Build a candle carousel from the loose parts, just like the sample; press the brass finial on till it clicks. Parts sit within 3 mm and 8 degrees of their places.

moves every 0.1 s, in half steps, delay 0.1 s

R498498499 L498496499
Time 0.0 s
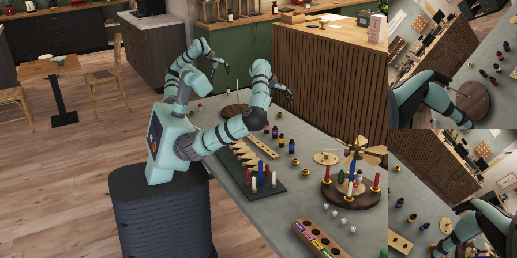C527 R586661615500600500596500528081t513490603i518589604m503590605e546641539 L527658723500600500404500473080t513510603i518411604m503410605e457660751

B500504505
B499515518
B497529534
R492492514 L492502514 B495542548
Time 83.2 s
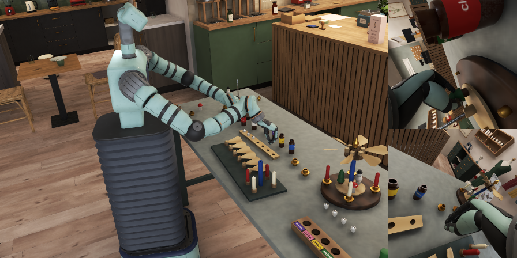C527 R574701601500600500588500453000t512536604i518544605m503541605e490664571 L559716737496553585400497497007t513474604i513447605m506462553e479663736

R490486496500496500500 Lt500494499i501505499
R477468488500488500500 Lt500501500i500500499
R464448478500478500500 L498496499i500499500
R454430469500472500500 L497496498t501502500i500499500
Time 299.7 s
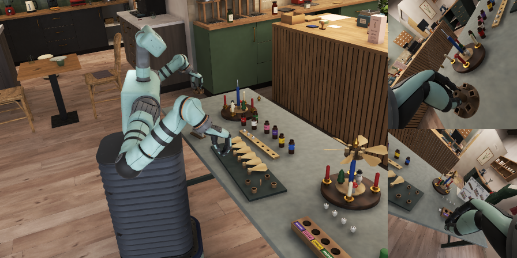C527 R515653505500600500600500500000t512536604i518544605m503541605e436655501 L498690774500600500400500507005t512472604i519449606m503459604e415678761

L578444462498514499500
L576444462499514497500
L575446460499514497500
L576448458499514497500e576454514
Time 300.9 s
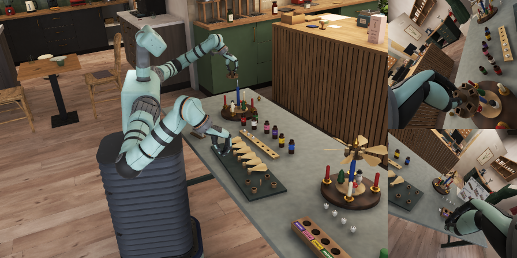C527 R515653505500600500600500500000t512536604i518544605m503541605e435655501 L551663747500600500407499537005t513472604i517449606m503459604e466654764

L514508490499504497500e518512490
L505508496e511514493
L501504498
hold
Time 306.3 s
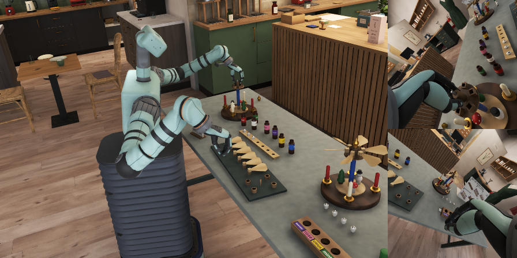C527 R515653505500600500600500500000t512536604i518544605m503541605e435655501 L553679746503600496408504540019t513478605i517443605m503450605e464665762

hold
hold
L499496502t500499500m500499500
L499490502
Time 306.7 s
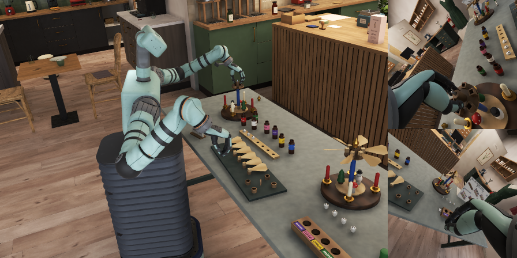C527 R515653505500600500600500500000t512536604i518544605m503541605e435655501 L553679746503600496408504540022t513479605i517443606m503444605e465665762

L498478499
L498464499
L497448501503500502500
L497438501507500504500
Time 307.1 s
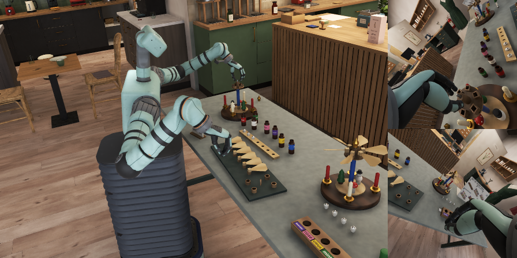C527 R515653505500600500600500500000t512536604i518544605m503541605e435655501 L553670746502600498408502540022t513478605i517443606m503444605e466660763

L498458499505500503500
hold
hold
hold
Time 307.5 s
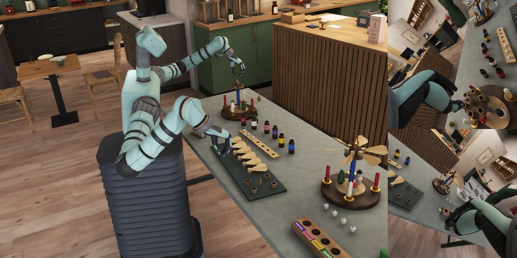C527 R515653505500600500600500500000t512536604i518544605m503541605e435655501 L553667746501600500408501540022t513478605i517443606m503444605e468656763

hold
L497496501
Lt500503501i500496501m500503498
Lt500513502i499485502m501513488
Lt500524501i497475500m501519473
Lt500528498i495473497m501516463
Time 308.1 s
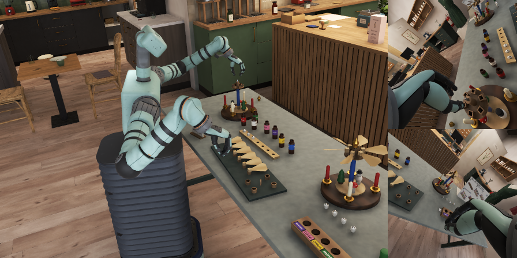C527 R515653505500600500600500500000t512536604i518544605m503541605e435655501 L553667746501600500408501540033t512489607i517429608m504456594e468656763

Lt500522497m501507470
Li498491497m501502485
Lm501501495
Lm500500497
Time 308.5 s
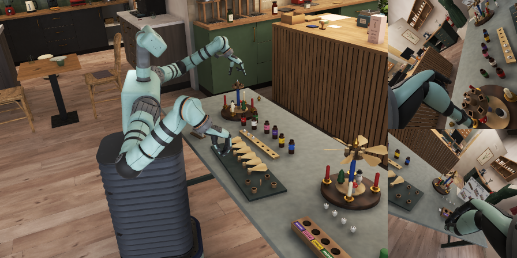C527 R515653505500600500600500500000t512536604i518544605m503541605e435655501 L553667746501600500408501540058t512509604i513413604m505464565e468656763

L497498498t500494501i500502501
L491506480500504500500t500488501i500507500
L484516457500510500500t500484501i500512500e500520496
L480524431500516500500t500487500i500511500
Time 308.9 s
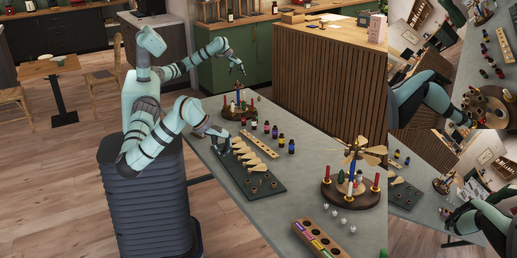C527 R515653505500600500600500500000t512536604i518544605m503541605e435655501 L552668743501600500409501542048t513502605i513419606m505463562e467658763

L474530410500522500500t500488500i500511500
L471532404500524500500t500487500i500513500
L470532401500524500500t500487500i500512500
L470530401499524502500t500497500i500505500e516534482
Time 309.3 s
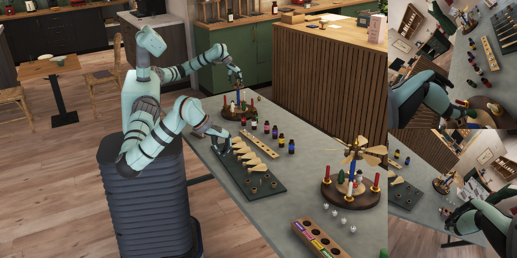C527 R515653505500600500600500500000t512536604i518544605m503541605e435655501 L547675723501600501417500556026t513487605i513434605m505463562e468664761

L470530401499524502500t500496499i500503499m500500499
L470530401498524499500t500501500i500502500m501500500
L470530401498524499500t500497500i500504500m500500501
L470530401499524502500t500499500i500501500m500500501e531534465
